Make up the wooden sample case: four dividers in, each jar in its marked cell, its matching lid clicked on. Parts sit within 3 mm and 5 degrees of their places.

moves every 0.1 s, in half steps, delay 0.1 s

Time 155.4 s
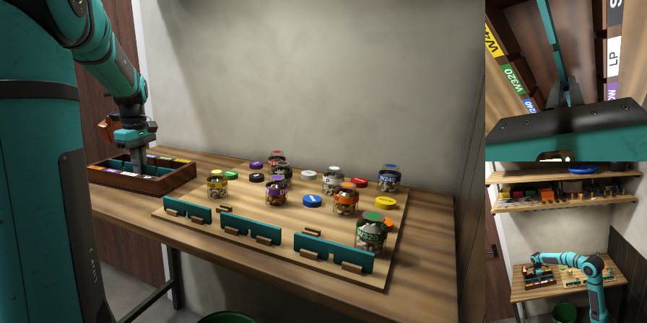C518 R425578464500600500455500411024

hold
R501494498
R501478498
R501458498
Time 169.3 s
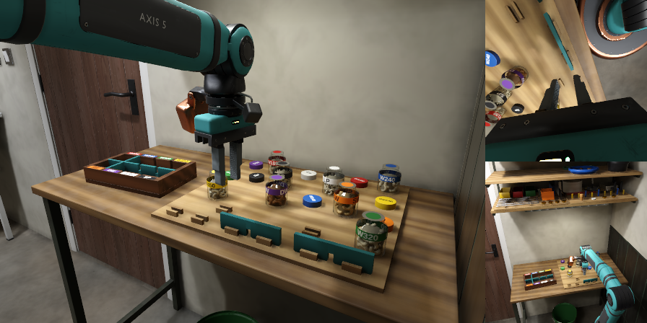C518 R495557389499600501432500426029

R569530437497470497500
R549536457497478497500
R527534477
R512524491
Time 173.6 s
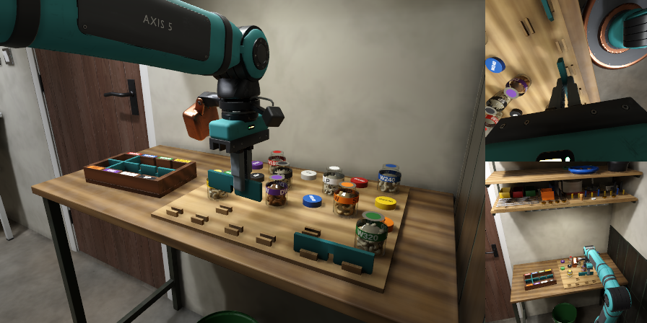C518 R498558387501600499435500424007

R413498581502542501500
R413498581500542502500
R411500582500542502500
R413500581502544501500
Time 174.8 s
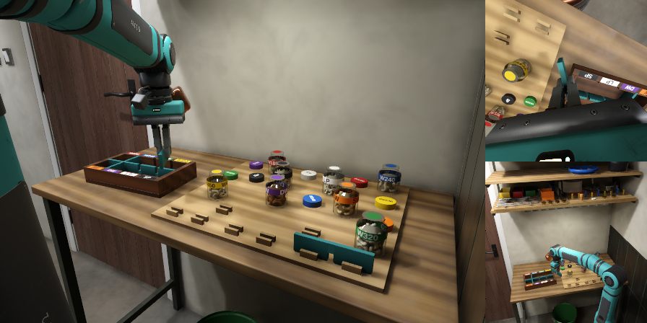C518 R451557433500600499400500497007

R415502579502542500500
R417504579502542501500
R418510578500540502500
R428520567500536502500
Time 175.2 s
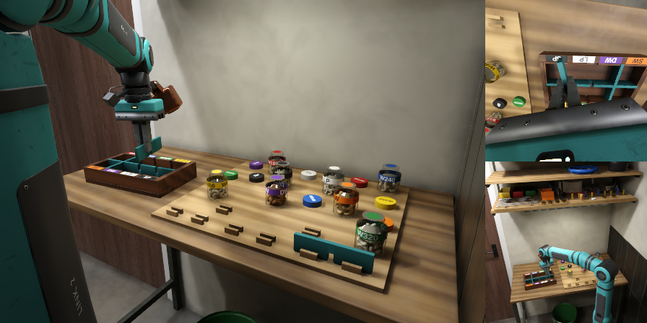C518 R435558448501600500403501524007

R443530553500532502500
R464532530500522502500
R485528514
hold
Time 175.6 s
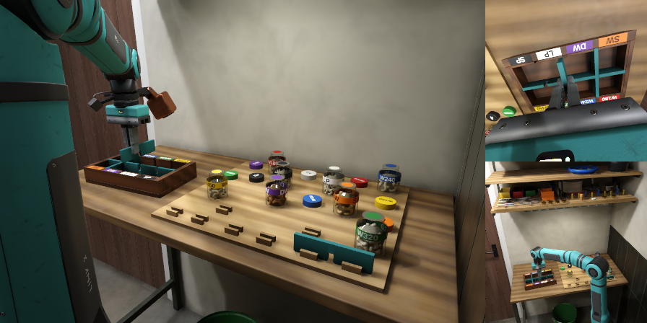C518 R423563459500600499410500544007

R500504498
hold
hold
hold
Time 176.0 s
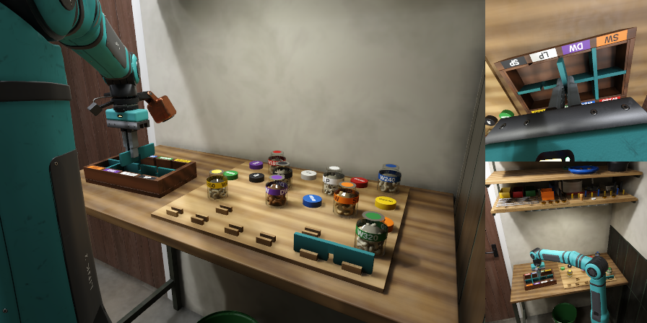C518 R423565459500600499410500545007

R501498498
hold
hold
R503498497
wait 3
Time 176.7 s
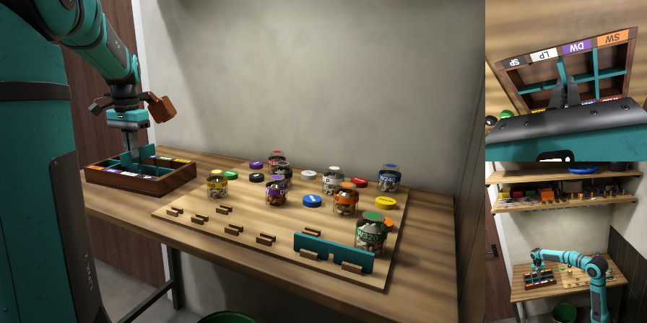C518 R423565459500600499410500544007

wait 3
R500504498502500500500
R500510498
R500516498
R501516498
R500518498
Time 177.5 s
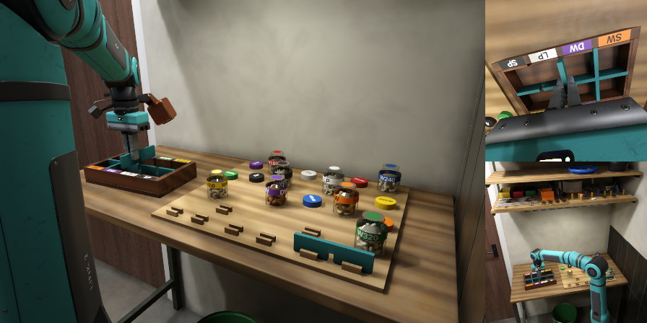C518 R423567459500600500410500544007

R499522496
R499530496
R500536498
R500534498500500500500
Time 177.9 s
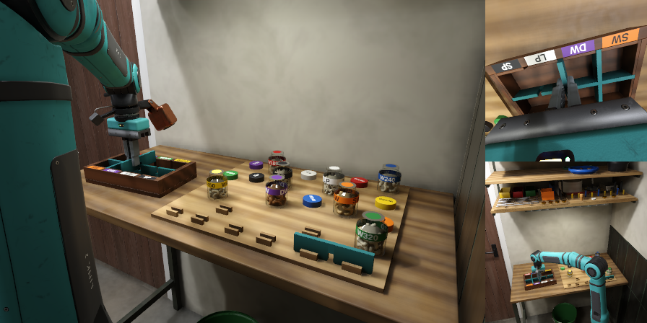C518 R423572459500600500411500545007

R501524498
R501512498
hold
hold
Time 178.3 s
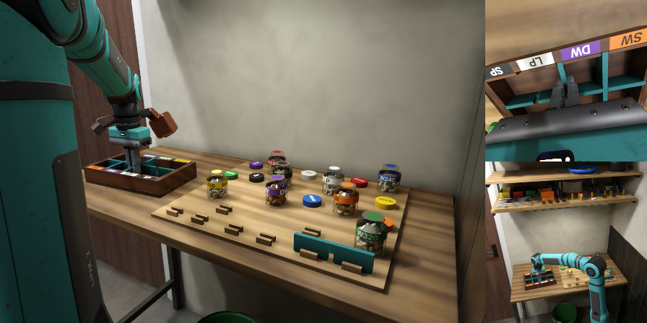C518 R423577459500600500410500545007

R501500498500500500519
hold
hold
hold
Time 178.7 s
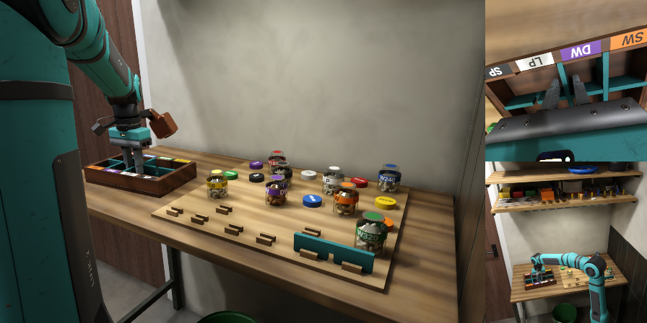C518 R423577459500600500410500545026

R499486496
R500470498
R503442495
R506414492
R523406478500492500500
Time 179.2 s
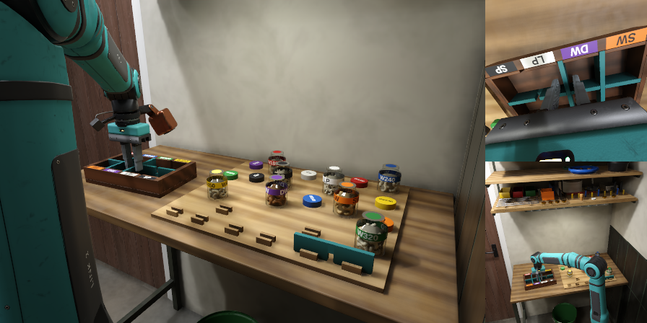C518 R423573459500600500410500545026

R547420457500482500500
R573446436500472500503
R586470425500468500500
R591486420500466500500
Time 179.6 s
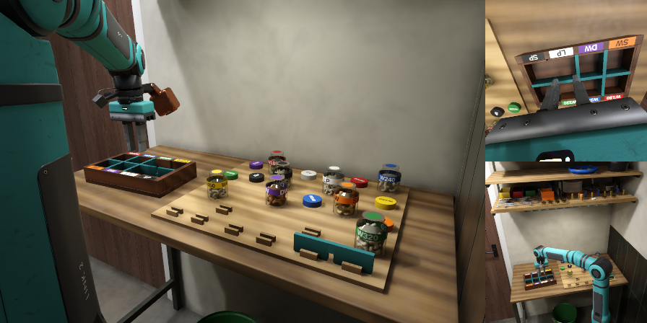C518 R430558453500600500407500536029

R593494417500468500500
R595496417500468498500
R595498417500466498500
R593498417500466498500
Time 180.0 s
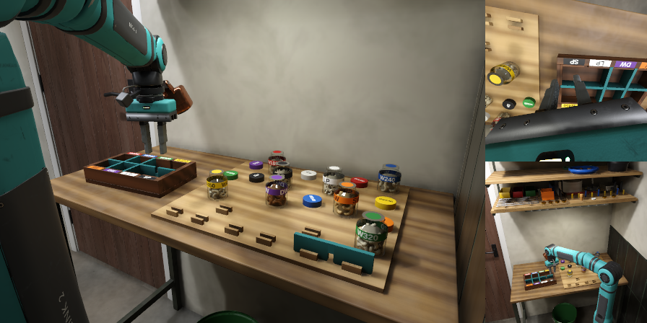C518 R448557438500600500401500515029

R593498417500466500500
R593498417500468498500
R595498419500468498500
R593498419500466498500
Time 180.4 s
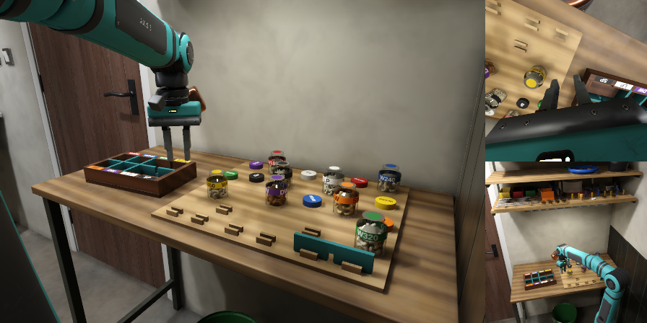C518 R465557423499600500400499493029

R593498419500466498500
R593498417500466498500
R595498417500468498500
R595498417500468498500
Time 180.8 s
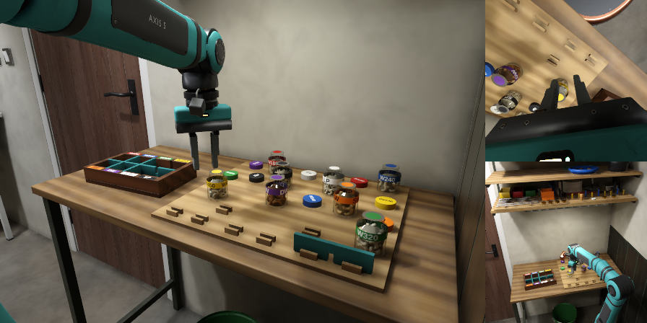C518 R482557408499600501404500471029

R595498419500466498500
R593498419500466498500
R593498419500466498500
R595498417500468498500
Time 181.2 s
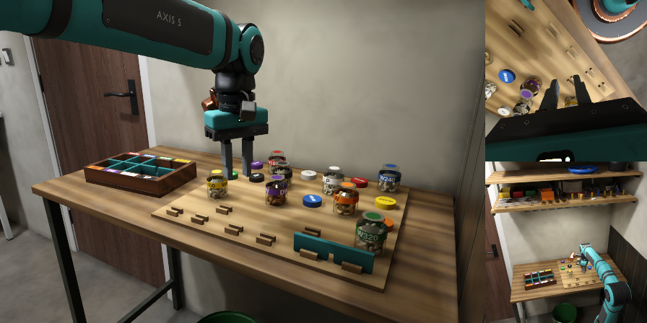C518 R500557393499600501413500451029

R595498417498468499500
R595498417498468499500
R595498417497466497500
R593502417499466496500
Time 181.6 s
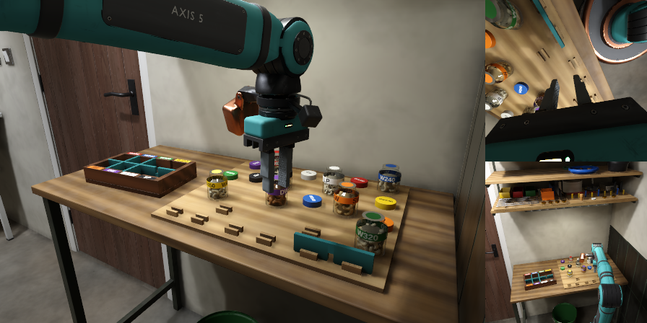C518 R517557378499600501425500434029

R593508417498466499500
R584518425498470499500
R571530439498474499500
R549534457497482497500
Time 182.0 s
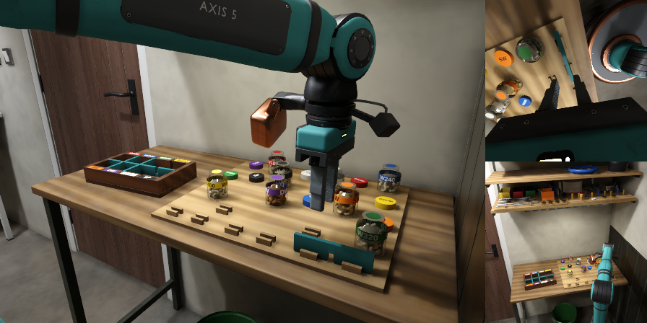C518 R534558363499600501441500419029

R527532477
R510524491
R501512498500500500500
hold
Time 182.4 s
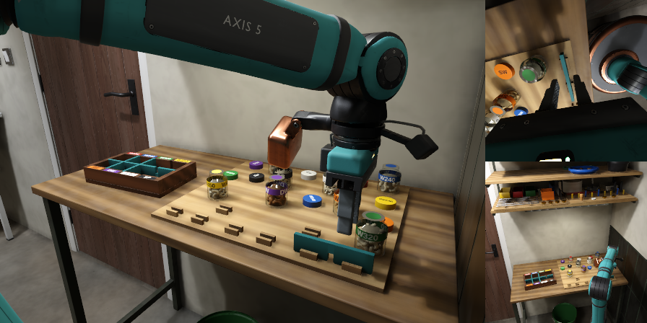C518 R540565358500600500448500415029

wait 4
R498498500
hold
hold
R498498499
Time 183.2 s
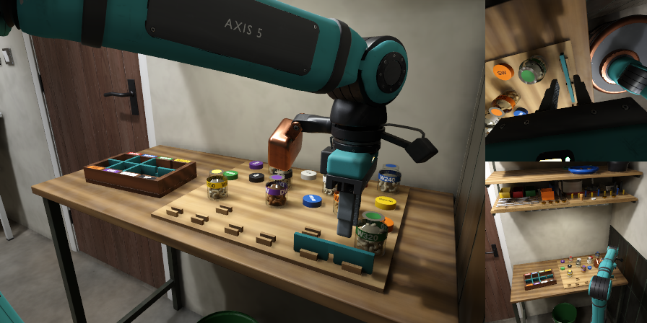C518 R540565358499600500448500415029

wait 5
R500514498500500498500
R501532498
R500550498
R500554498
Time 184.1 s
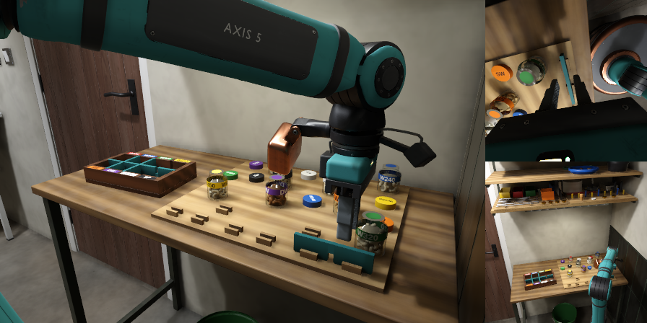C518 R540568358500600500448500415029

R498546499
R500534498
R498516499
hold
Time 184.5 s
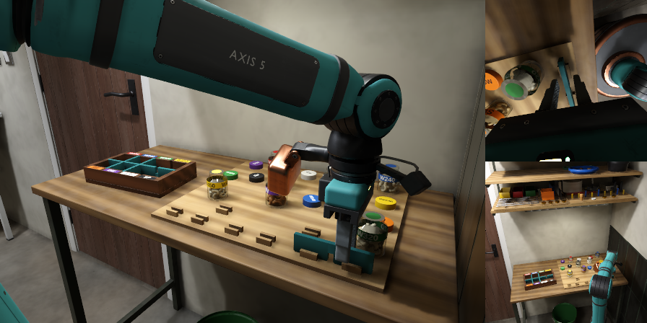C518 R541577358500600500448500415029

hold
R500498498500500500471
hold
hold
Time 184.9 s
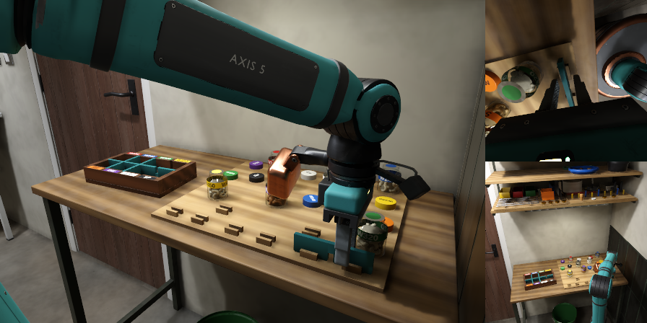C518 R540578358500600500448500415028

hold
hold
hold
R498478499
R498456500
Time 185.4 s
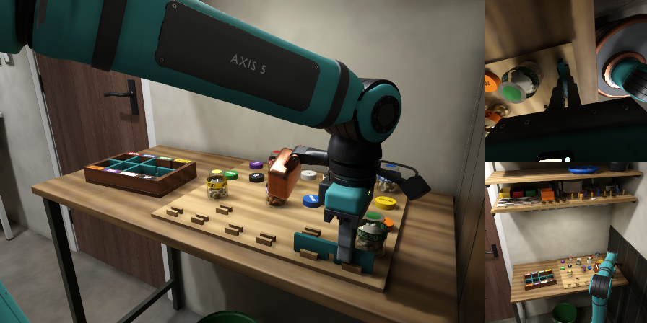C518 R541578357500600500448500415007

R493424504
R483406515500504500500
R457412535500516500500
R432434558500528500500
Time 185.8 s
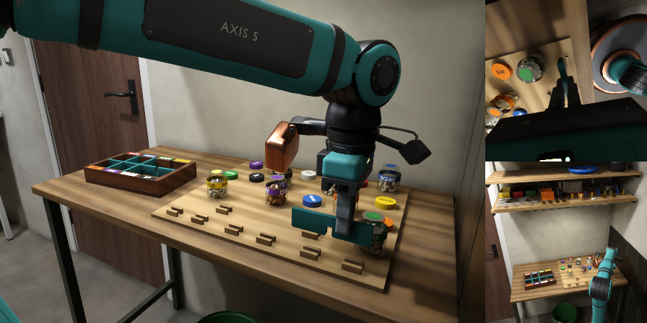C518 R539564359500600500446500416007

R414464575500536500500
R407482583500538500500
R404494586502538501500
R404498586502538501500
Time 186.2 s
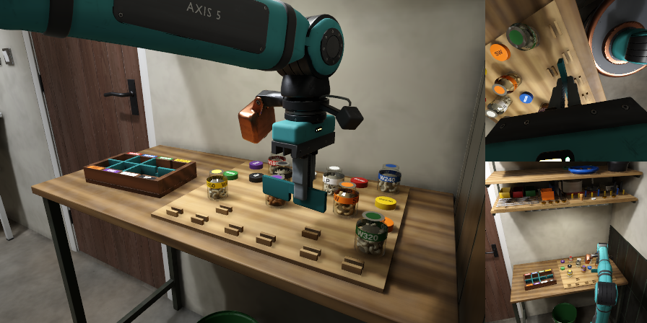C518 R523557373501600499429500430007

R402500586502538501500
R402500586502538501500
R402500586502538501500
R404500586502540501500
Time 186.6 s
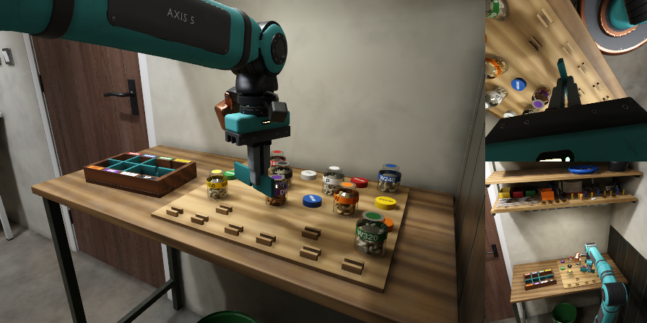C518 R506557389501600499414500450007

R404500586502540501500
R404500586502540501500
R402500586502538501500
R402500586502538501500
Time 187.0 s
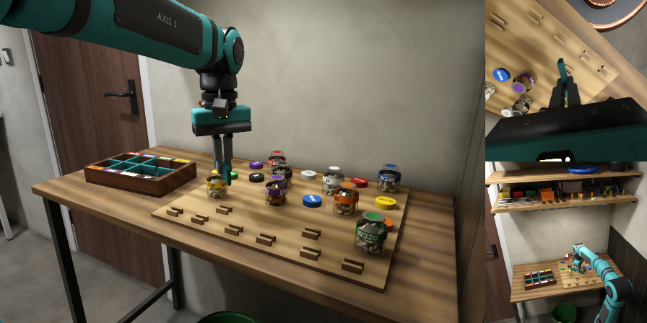C518 R488557405501600499404501473007

R402500586502538501500
R404498586502540501500
R404500586500540502500
R404500586500540502500
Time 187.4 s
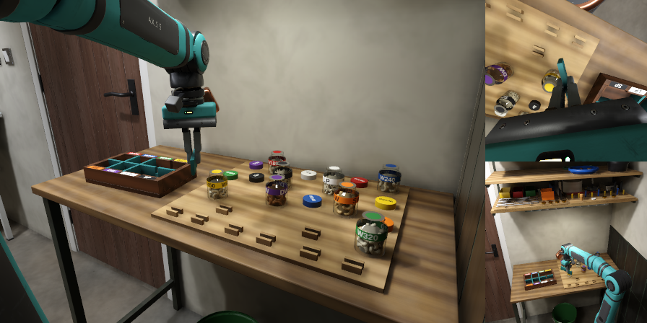C518 R470557422501600499400501498007

R402500586500538502500
R402500586502538501500
R404504586500538502500
R407510583500538502500
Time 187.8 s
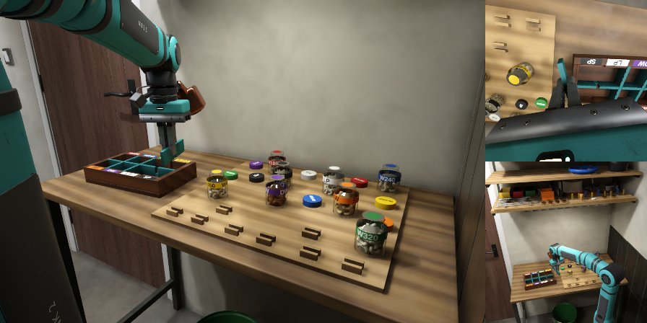C518 R452557438501600499403501522007

R419522574500534502500
R436532557502530501500
R459534535
R481528515500510500500
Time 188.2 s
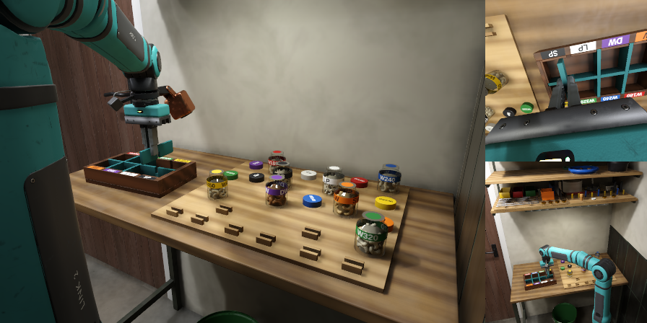C518 R438562451500600499409501542007

R495516503
hold
hold
hold
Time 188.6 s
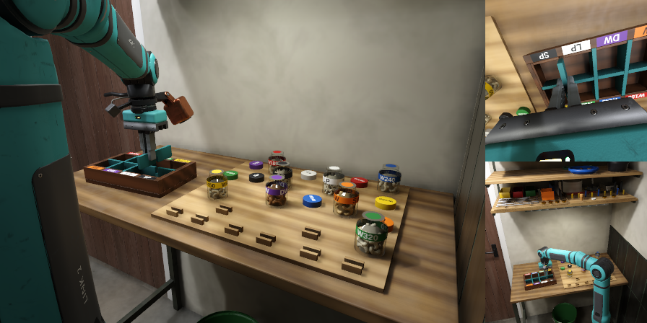C518 R437565452500600499410501545007

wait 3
R503498495
hold
hold
R500496498
hold
hold
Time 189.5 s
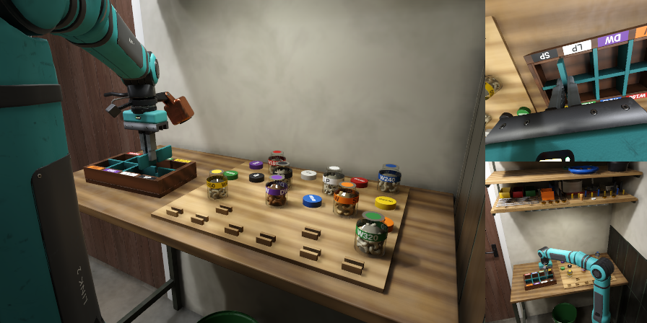C518 R437565452500600499410501545007

R501498498
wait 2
R501504498502500501500
R501512498
R501516498
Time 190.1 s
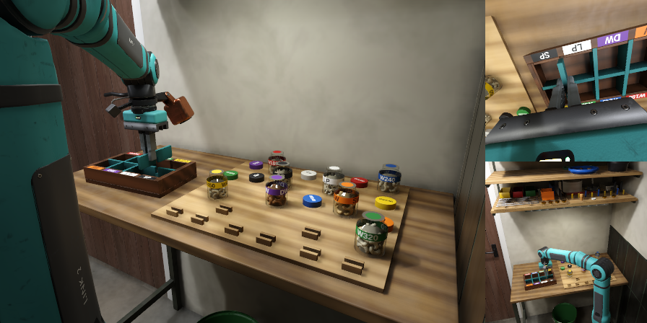C518 R437565452500600499410500545007

R501518498
R500520498
R498522499502500500500
R498530499
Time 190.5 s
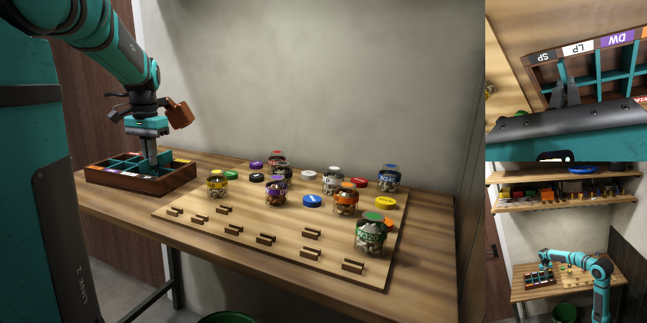C518 R437569452500600500410500545007

R500536498
R501534498
R501524498
hold
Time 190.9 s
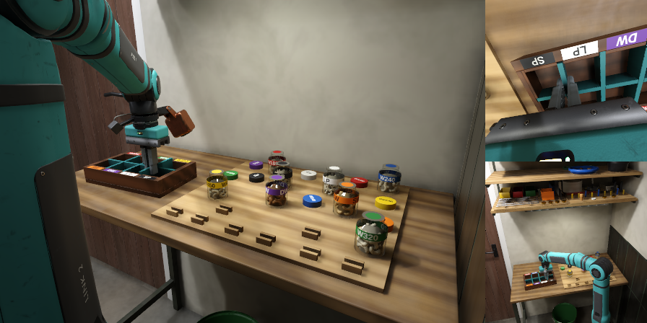C518 R437576452500600500410500545007

R501502498
hold
hold
R501502498500500500519
hold
